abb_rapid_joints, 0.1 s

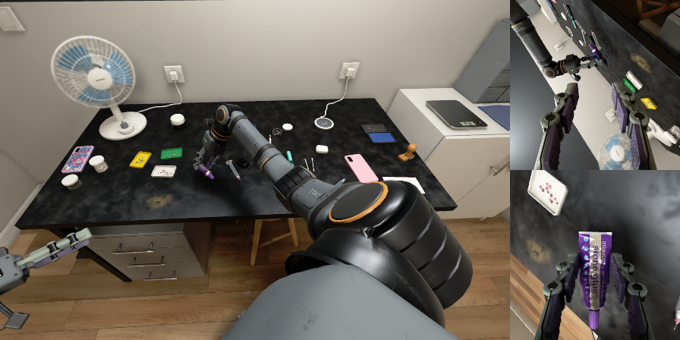R joints 33 28 62 50 -85 8, 625 -353 818, 31 38 -87, -27 -84 -47, 39. L joints 23 6 86 76 -94 -12, 541 40 940, 5 -94 -34, 50 32 -81, 42. Torso joints 682. Camera 108 -60 1415, 45 -50 -74, -74 -67 0
T_ROB_R: MoveAbsJ [33.3,28.0,62.1,49.8,-84.5,7.8], vmax, fine, tool0;
T_ROB_R: g_MoveTo 38.8;
T_ROB_L: MoveAbsJ [23.1,6.2,86.0,76.3,-94.3,-12.3], vmax, fine, tool0;
T_ROB_L: g_MoveTo 42.3;
Set_torso [682.0];

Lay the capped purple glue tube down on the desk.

T_ROB_R: MoveAbsJ [36.1,32.2,56.6,44.1,-82.4,-11.8], vmax, fine, tool0;
T_ROB_R: g_MoveTo 34.3;
T_ROB_L: MoveAbsJ [23.9,6.0,88.5,71.5,-95.0,-35.3], vmax, fine, tool0;
